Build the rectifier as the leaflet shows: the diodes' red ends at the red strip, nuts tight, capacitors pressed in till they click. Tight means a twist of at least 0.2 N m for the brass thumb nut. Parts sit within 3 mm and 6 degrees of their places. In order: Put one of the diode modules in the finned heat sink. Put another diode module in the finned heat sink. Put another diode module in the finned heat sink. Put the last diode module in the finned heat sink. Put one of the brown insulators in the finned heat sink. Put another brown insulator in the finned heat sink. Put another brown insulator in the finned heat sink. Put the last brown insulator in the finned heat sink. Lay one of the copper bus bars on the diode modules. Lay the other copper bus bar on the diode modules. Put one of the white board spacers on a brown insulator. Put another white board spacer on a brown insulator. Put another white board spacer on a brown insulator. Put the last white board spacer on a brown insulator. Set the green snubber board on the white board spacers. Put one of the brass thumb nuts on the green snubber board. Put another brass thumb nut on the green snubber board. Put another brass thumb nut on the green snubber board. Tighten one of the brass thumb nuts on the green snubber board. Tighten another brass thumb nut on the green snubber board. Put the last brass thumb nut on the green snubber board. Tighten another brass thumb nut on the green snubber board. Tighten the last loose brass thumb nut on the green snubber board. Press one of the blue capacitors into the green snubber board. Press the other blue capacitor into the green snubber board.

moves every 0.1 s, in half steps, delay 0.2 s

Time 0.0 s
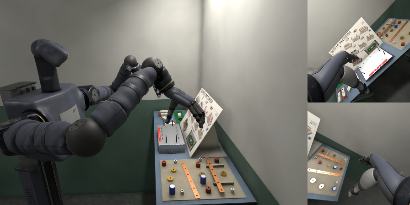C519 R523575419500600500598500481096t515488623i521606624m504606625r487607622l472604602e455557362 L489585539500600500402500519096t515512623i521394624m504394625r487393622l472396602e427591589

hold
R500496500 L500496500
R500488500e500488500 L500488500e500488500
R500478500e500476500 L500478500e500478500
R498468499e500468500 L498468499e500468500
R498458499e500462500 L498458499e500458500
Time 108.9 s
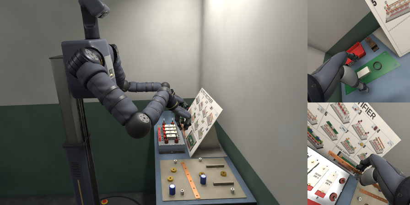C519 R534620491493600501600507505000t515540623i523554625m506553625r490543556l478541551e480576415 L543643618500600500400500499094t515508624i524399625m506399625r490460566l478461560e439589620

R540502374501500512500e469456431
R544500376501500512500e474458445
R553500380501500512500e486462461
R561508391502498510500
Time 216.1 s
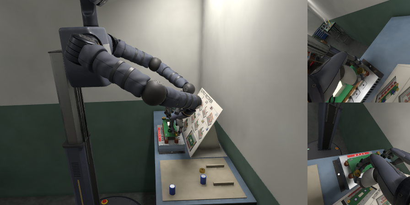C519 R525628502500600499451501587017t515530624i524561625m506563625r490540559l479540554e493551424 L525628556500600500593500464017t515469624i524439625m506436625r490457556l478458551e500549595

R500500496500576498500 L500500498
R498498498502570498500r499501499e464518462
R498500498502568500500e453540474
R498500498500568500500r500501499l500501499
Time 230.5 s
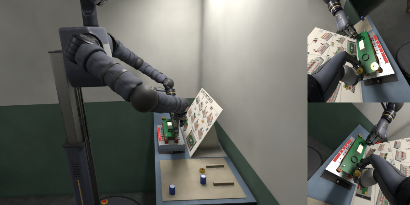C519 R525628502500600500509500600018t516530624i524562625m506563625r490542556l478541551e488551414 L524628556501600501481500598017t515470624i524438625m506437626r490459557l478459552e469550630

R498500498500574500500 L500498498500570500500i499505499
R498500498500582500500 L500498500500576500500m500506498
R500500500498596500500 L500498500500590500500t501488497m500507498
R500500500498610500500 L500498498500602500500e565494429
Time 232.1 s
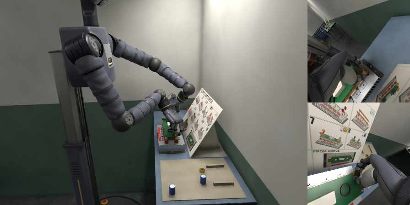C519 R525628502500600500571500430018t516530624i524562625m506563625r490543556l478542551e461587453 L525628556499600500593501463018t516470624i524438625m507437626r490457556l478458551e499549595

R496498500500498500500t501510497i499495498m500495498 Lt499493499i499503500m500504499
R498498500500494500500t500501500i500499500m500499500 L498498500500496498500t500499500i500501500m500501500
R498498498500474500500t500498500i500501500m500501500 L498498500500476498500t500501500i500499500m500499500
R498494498500434500500t500497500i500503500m500503500e507488424 L498496500500432500500t500502500i500497500m500498500
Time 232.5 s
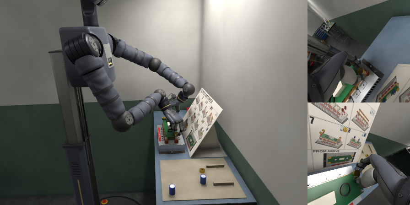C519 R525628502500600500572500431019t516529624i524562626m506563626r490543556l478542551e461587452 L525628556500600500594500465019t516471625i524437625m507437626r490457556l478458551e499549596

R498494498500404500500t499497500i499504500m500504500 L500494500500398500500t500503500i500496500m500497500
R500498500500394500500t499496500i499505500m500505500r500499501l500499501 L500496500500386500500t500504500i500496500m500495500r500501501l500501501
R498500502502390500500t499497500r500499502l500500503e523452389 L500498502500386500500t500503500i500497500r500501502e451508574
R498500502502390502500t499499500r500498506l500499504 L498500504498386500500i499498500m500498499r500502506l501502505
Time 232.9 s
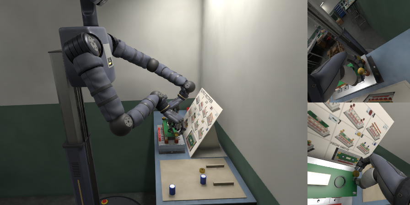C519 R525628501500600499599500486027t516525625i524567626m506568626r490543556l478541551e463583433 L525627556500600500595500530026t516474625i524434625m507433626r490457556l478458551e493552605

R498500500502392502500r500499504l501497504 L498498502498386500500i499498500r500501504l501501504
R498500500502392502500l501498504e551418432 L498498502498388500500e428496577
R500498498502400500500r501498503l501499504 L500500500498394498500t499500500r500500502l501501503
R504498496504414500500r501498503 L500500498498408498500
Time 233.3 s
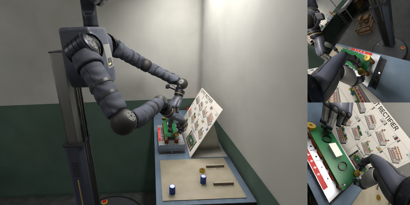C519 R524628502500600498577501564030t515524625i524569626m506569626r490541561l478539556e472568414 L524627556500600501539499592030t516476625i523431625m507431625r490459561l479460555e479552622

R502498498504426502500r500499503 L498500498498420498500r500500502
R504498498502430502500 L498500500500424500500r500500502l500500502
R504498498500430500500r500501501 L496500500500426500500r500500502e455508522
R504498500502430500500r500501501 L496500496498428498500r500500502e440538509
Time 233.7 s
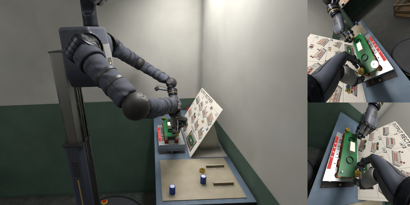C519 R525628501500600499527501596030t515524625i524569626m506569626r490539564l478539559e484554412 L525627556500600501475499597030t515476625i523431625m507431625r490459563l479461558e469550631

R500498502502430502500r500501501 L496500496498426498500e426564491
R500498502502426502500 L498500498500420500500r500501501e425576475
R502498502500420500500r500500501 L500500502502414500500
R502500502500412500500 L502502502502406498500
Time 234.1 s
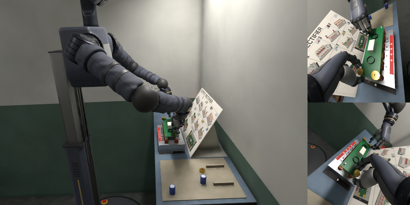C519 R525628501500600500480500598030t515524625i524569626m506569626r490540565l479539559e489552417 L524627555500600500432500573030t515476625i523431625m507431625r490459565l479461559e458558631

R502500502500402500500 L502502500502396498500
R502500502500394500500 L500502500502396500500
R500500500498392500500e535482608 L498500500502414500500
R500500500498400500500 L498500500502442500500
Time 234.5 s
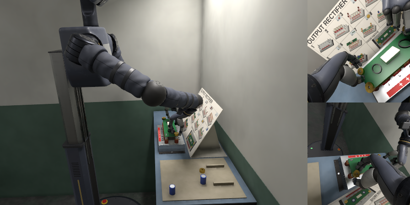C519 R525627502500600501415499553030t515524625i524569626m506569626r490540566l479539559e498552439 L524627556500600499400500499030t515476625i523431625m507431625r490460566l479461559e443579614

R502500500498420500500 L500502500502474500500
R502502498498446498500
R500502498498476498500
R500500498
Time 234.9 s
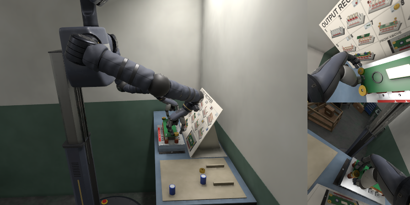C519 R525627502499600501400499499030t515524625i524569626m506569626r490540566l479539559e502549453 L524627556501600500404500473030t515476625i523431625m507431625r490460566l479461559e441585605

hold
hold
hold
R500500502
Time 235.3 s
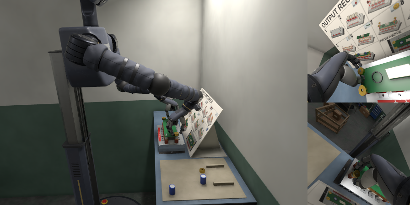C519 R525628502500600500400500493030t515524625i524569626m506569626r490540566l479539559e502549455 L524627556500600500404500473030t515476625i523431625m507431625r490460566l479461559e441585605

R500500502
R500500502 L500502500
hold
L500500500
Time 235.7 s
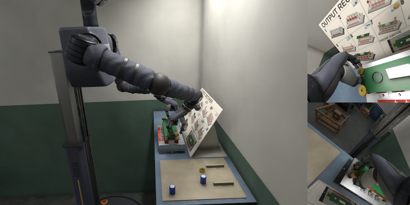C519 R525628502500600500400500493030t515524625i524569626m506569626r490540566l479539559e502549455 L524628556500600500404500473030t515476625i523431625m507431625r490460566l479461559e441585605

hold
Rt500504500i500495500m500496500 Lt500495500i500503500m499503500
R500502500500496500500t500506500i500493500m500494500 L500502500500496500500t500494500i500505500m499505500
R500506500500492500500i500493500m500494500 L500504500500492500500t500494500m500505500
R500504500500490500500t500505500m500494500 L500504500500490500500t500497500i500505500m500505500
R500502500500490500500t500502499i500496499m500498499 L500502500500490500500t501500499i500505500m500505500
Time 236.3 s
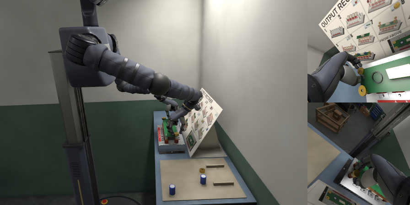C519 R525628502500600500400500491021t515528625i524565626m506565626r490540566l479539559e502549456 L524628556500600500404500471022t515472625i523434625m506435625r490460566l479461559e441585604

R500502500500490500500t501508498i499494498m500497498r500500498l500500499 L500502500500490502500t501497499i500501500m500501500
R502502500500490500500t501514496i499491497m500494497r500500497l501500497 L500502500500492502500t501491498i500502499m500502499
R502500500500490500500t501516495 L500502500500492500500t502485496i499505498m500505497r500500497l500500498
R500500498500498500500i498490497r500500497l501501497 L500500500t502482495i499507498m500507497l501500497
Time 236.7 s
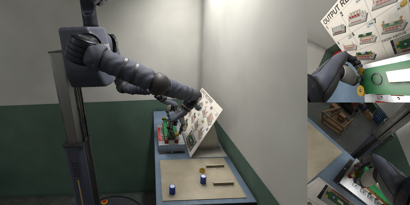C519 R525628502500600500401500484019t515529624i524563626m506563625r490540566l479539559e502549458 L524628556500600500406500465020t515472624i524437626m506437626r490460566l479461559e441586602

R500500498500538500500t501512496i498491497r500500497e499500472 L500500500502534500500i499507498r500500497
R500500498500586500500t501510498i498493498m499496499r500500497l500500498 L502500500502582500500r500500497l501499497
R500500500500608500500t502512497i499493498m499495498r500500497l500500498 L502500500500604500500r500500497
R500500498500612500500t503514496i499492498l500500498e475516393 L500498498498608500500r500500497l500500498e541412606
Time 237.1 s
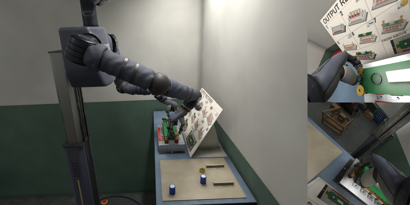C519 R525628502500600500400500501018t514530624i524563626m507563625r490540561l479540555e501550452 L524628556500600501402500481018t515469624i524437625m506437625r490460562l480461556e442582610

R500500498502606500500t503516495i499491497m500494497r500501497l500501498 L500498498498600500500r500500497l500500498
R500500498502596500500l500501498 L500498498498592502500
R498500498502590500500m500494498e466504416 L498498498498586502500e564424541
R498500500502584500500r499501499l500501499 L498498498496578500500r499499498l500499499e573424527
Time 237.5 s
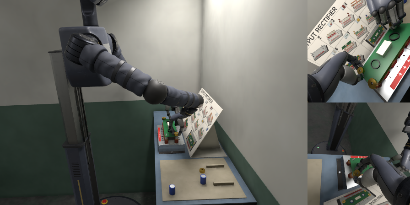C519 R525628502500600499426501567017t514530624i524563626m506562625r491540559l479540553e497552435 L524628556500600502412499548018t515469624i524437625m506437625r491460559l479461554e449568626

R498500500502580500500 L498498498498574500500e573430513
R498500500500576498500e464508448 L500498500498572502500e562454497
R496500500500574498500r500502499e456526460 L500498500498570502500r500498499l500499499
R498500500502574500500 L498498500498570500500
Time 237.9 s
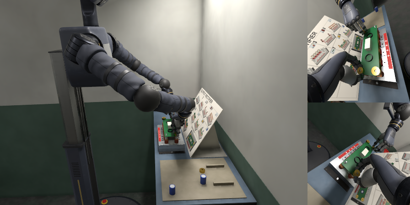C519 R525629502500600499482501598017t514530624i524562625m506562625r490541557l478541551e490552419 L525628556501600501456499590018t515469624i524437625m506437625r490460557l479460552e465552632

R498500502502574500500 L498498500498570500500
R496500502500574500500e452546492 L498498500500570502500
R496500502500574500500 L498498500500572500500
R496500502500582500500 L498498500500580500500
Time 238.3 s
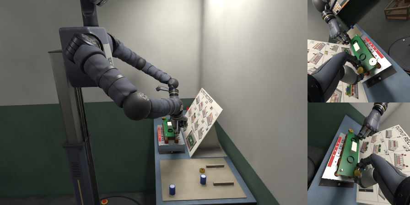C519 R525629502500600500537500593017t514530624i524562625m506562625r490543556l478541551e481557412 L525628556501600500508500600018t515469624i524436625m506437625r490458556l478459551e473551627

R498500504498598500500 L498498500502592500500e563498437
R498498504498612500500t505515496 L498498500502602500500
R498498504498616498500 L498498502500608500500
R498498504498614498500e469560609 L498500502500608500500
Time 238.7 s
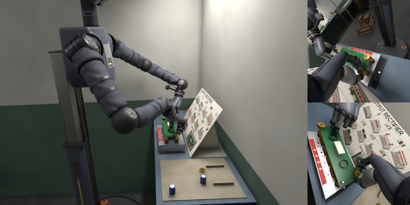C519 R525629502499600500591501542017t514530624i524562625m506562625r490543556l478541551e465577421 L525628556501600500572500570018t515469624i524436625m506437625r490458556l478459551e488552612

R498498504498614500500 L498500502502608500500
R498498504498604500500 L498498502502598500500t501485495i498509497r500499499e536482448
R498496504498584500500 L498500504502578500500
R498496504498558502500 L498500504502552500500
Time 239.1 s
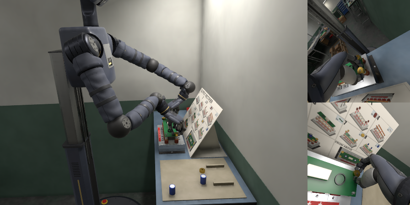C519 R525629501500600501595500468017t515529624i524562625m506562625r490543556l478541551e460586439 L525628556500600499600500504018t515469624i524436625m506437625r490458556l478459551e496551600

R498498504498526502500 L500498504502524500500
hold
hold
R500498504500500500500t503511497i498493498m500498499
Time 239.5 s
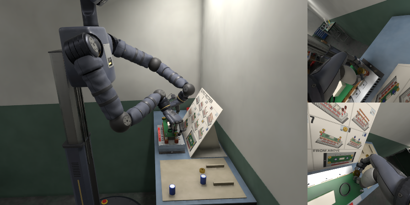C519 R525629502500600500572500430017t515530624i524562625m506562625r490543556l478541551e459588454 L525628556499600500593500463018t514470624i523437625m506437625r490457556l478459551e499549595

hold
Rt501506498i499496499m500498499 Lt501491498i500504499m500503499
R500498504500496500500t500501500i501499500m500499500 L500498504500494498500t500499500i500501500m500501500
R500496502500472500500t500499500i501501500m500501500e508496466 L500498504500470498500t500501500i500499500m500499500
R500494502500432500500t500498500i500502500m500502500 L500496502500426500500t500502500i500497500m500497500
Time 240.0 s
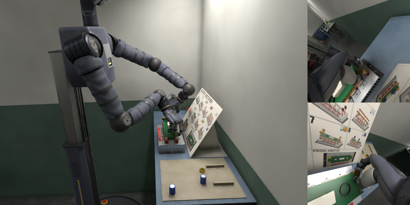C519 R525628502500600500572500430019t515529624i524563626m506563625r490543556l478541551e459588454 L525628556499600500593501463018t514470624i523437625m506437625r490457556l478459551e499549595

R500494500500404500500t500496500i500503500m500503500 L500494502500394500500t501503500i500496500m500496500
R498498498500394502500t500495500i500505500m500505500r500499502l500499501e515466383 L500496500498384498500t501503500i500496500m500496500e459510566
R496502498500392502500t500497500r500497503 L500498498498384498500
R498502498500392500500i499502500r500498506l501498505 L500500500498384500500r500501502l500501502
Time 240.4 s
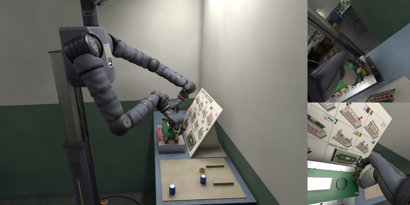C519 R525627502500600500595500468023t515527624i524565626m506565626r490543556l478541551e461586440 L525628556500600501600500510024t514473625i523434625m506434626r490457556l478459551e496551601

R500500498502394500500r500499504l501499504e542430412 L500500500498384500500r500502506l500502505e432502581
R500500498502396502500r500500503 L500498500498386500500i500499500r500501504l500501504
R500500498502402502500r500500502l500500502 L500498500498392500500r500503504
R502500496502414502500r500500502 L500498502498404498500r500501505l500500502
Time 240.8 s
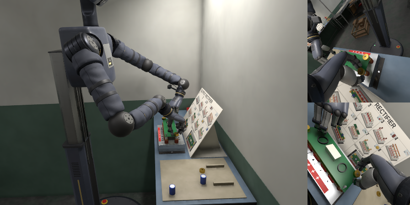C519 R525628502500600499582501557030t515524624i524569626m506570626r490541562l479539556e471569415 L525628556500600501548499588029t515475625i523432625m506431626r490459560l478460554e480552621

R504500496502424502500r500500502l500500502 L500498500498414498500
R504500498502428502500r500500502l500500502 L500498500498420500500r500499503
R504498498502430500500r500500502 L498498498498424500500l501500502e457506522
R502498498500432500500l500500501 L498498496498426498500r500500501e442536509
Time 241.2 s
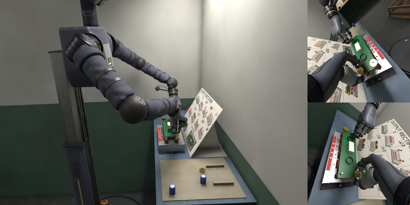C519 R525628502500600499538501593030t515524624i524569626m506570626r490540564l478539557e481558412 L525628556500600501488499599029t515475625i523431625m506431626r490460564l478460557e470550629

R502500500500430502500 L498498496498424498500e426566491
R500500504502422502500l501500501 L498500500500418498500l500501501e421580474
R500498502502418500500 L500500502502412498500
R500500500500410500500 L502500502502404498500
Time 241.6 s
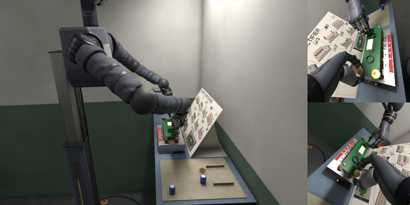C519 R525628501500600499485501599030t515524624i524569626m506570626r490540566l478539559e489553418 L524628555499600500436500577029t515475625i523431625m506431626r490460566l479460559e458557631

R502500500498400500500 L504500500500394498500
R502500500498394500500 L502500500500402500500
R502500500498394500500e533478606 L500500502502422500500
R502500500498408500500 L500500500502452500500
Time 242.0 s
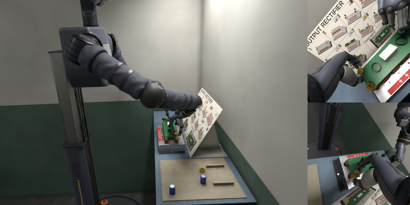C519 R525628502500600501419500559030t515524624i524569626m506570626r490540566l479539560e498553440 L524628556500600499400500505029t515475625i523431625m506431626r490460566l479461559e443580614

R502500500498428500500 L498502500502480500500
R500500500498456500500
hold
hold
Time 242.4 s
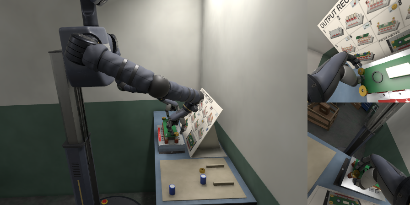C519 R525628502499600501400499500030t515524624i524569626m506570626r490540566l479539560e502550454 L524628556500600500403500475029t515475625i523431625m506431626r490460566l479461559e442584607

hold
hold
R500504500500496500500t500505500i500493499m500494499 L500502500500496500500t500494500i500504500m500506500
R500506500500492500500 L500504500500492500500
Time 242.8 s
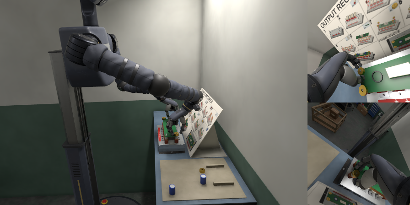C519 R525628502500600500400500497030t515524624i524569626m506570626r490540566l479539560e502549455 L524628556500600500403500475029t515475625i523431625m506431626r490460566l479461559e442584607

R498504500500490500500t500505500i500494500m500495500 L500504500500492500500t500494500i500504500m500506500
R500500500500490500500t500504500i499500500m500496500 L500502500500492500500t500499500i500505500m500506500
R502500500500490500500t500499500i500501500m500496500 L500500500500490500500m500501499
R502500500500490498500t500501500i500498500m500499500 L500500498500490500500t501497499i501500500m500502499
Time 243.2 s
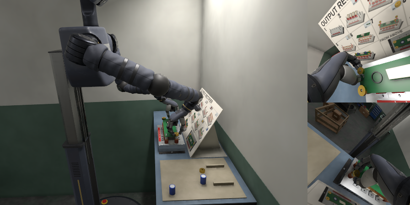C519 R525628502500600500400500492021t515528624i524564626m506564625r490540566l479539560e501550456 L524628556500600500404500471021t515471625i523434625m506436626r490460566l479461559e442585605

R500500500500490498500t500506499i500493499m500498499l500500499 L500502498500490500500t501490498i500502499m500505498r500500499l500500499
R500500498500500500500t501512497i499491498m500495498r500500497l500500497 L498500498500500500500t502485496i499504498m499508497r500500497l501500497
R500502498500542500500t501516495i498490497m500492497 L500500500500540500500t503484495i499506498m499509496
R500502498500588500500m500493497r500500497l501500497e493510430 L502500500500584500500t503484495i499507498r500500497l501499497
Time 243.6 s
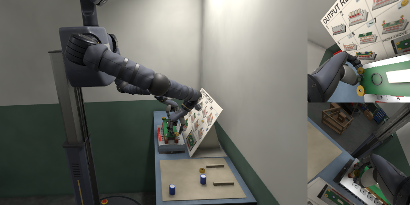C519 R525628502500600500401500484019t515530625i524564626m506563625r490540566l479539559e502549457 L524628556500600500407500464019t514470625i524436625m507437626r490460565l478461559e442586603

R500500498500608500500t503516495i499490497m499492497r500500497l501501498 L500498498500604500500r500500497l501499497
R500500498500612500500i499490497l501501498 L500498496500606500500t501484495m500508497
R500500498502604500500r500500497l500500498 L500498496498598500500i499508498r500500497l500500498
R498500498502596500500m500493497l500500498e464510408 L498498498498590502500
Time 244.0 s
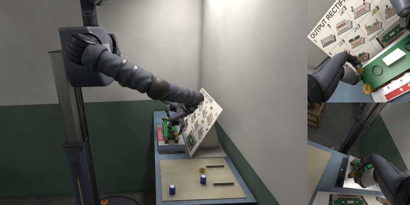C519 R525629502501600499412501547017t514531624i524563626m506562625r490540561l479540555e498553439 L524629556500600501403500525017t516469624i524436625m506438625r491460561l479460555e447572623

R498500498502588500500r500501497l500500498 L498498498498584502500t501484495r499500497l500500498e566424539
R498500498502582500500 L498498498498578500500e573424525
R498500498502580500500t504516495r500501498l500501498 L498498500498574500500e572432509
R496500498502576500500 L498498500498570502500t501486496i499505499m500506498r500499499l500499499
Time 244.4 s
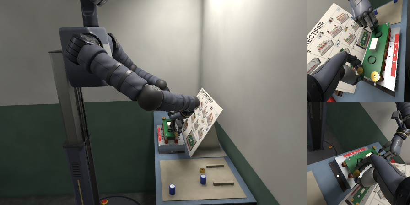C519 R526629502500600499464501593016t514531624i524563626m506561625r490541558l479540553e490554421 L525629556500600501441499581017t515469624i524436625m506438625r490460558l479460552e462555632

R496500498500572500500m500494498r499501498e468508463 L500498500500568502500t501489497e543488482
R496500500500570500500 L498498500498568502500t500487496i499506498r500498499
R496500502500570498500 L498498500498568500500t500489497i499506498l500499499
R494500502500572498500 L498498500500570500500
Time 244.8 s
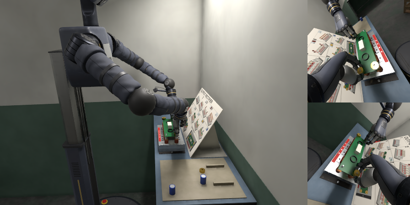C519 R526629502500600499513501599016t514531624i525563626m506561625r490542557l479541551e485554414 L525628556500600501483499599017t515469624i524436626m506438626r490460557l479459551e470550630

R494500504500574500500 L498498500500570500500r500499499
R496500504500582500500 L498498500500578500500
R496500504500598498500 L498498502502592500500m500506498r500499499e563498439
R496500504498610498500 L500498502502602500500t500488496
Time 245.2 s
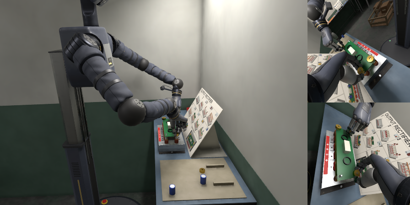C519 R525629501499600500563501578016t514531624i524563626m506562625r490542556l478541551e476563412 L525628556500600500536500593017t515469624i524436625m506438626r490458556l478458551e479552622

R498498504498612500500t506516495r500501500l500501500 L500498502500606500500t500487496i499506498m500506497
R498498504500612500500 L500498502500608500500t500486496i499507498m500507497
R498498506498614500500e481546619 L500498502502606500500e545484436
R498498506498604500500 L500498502502596500500
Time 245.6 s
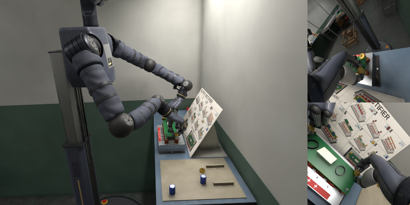C519 R525629501499600500600501510017t514530624i524563626m506561625r490542556l478541551e464580426 L525628556501600499590500544017t515469624i524436625m506438626r490457556l478458550e491552608

R500498506498584500500 L500500504502578500500
R500498506498556500500 L500498502502552500500
R500498506498526500500 L500498502502524500500
Lt501484495i499507498m500508497
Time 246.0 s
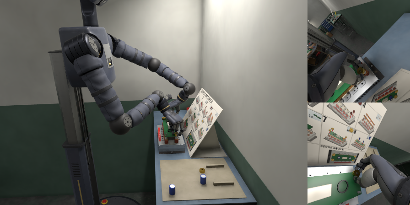C519 R525629502500600501576501435017t515530624i524563626m506561625r490543556l478542551e460588452 L525629556500600500595500469017t514469624i524436625m506438626r490457556l478458550e499549596

hold
Lt502484495
Rt503509498i499494499m500497499 L500498504498496500500t501491498i499504499m500505498
R500498504500494500500t500501500i500499500m500499500 L500498504498492500500t500499500i500501500m500501500
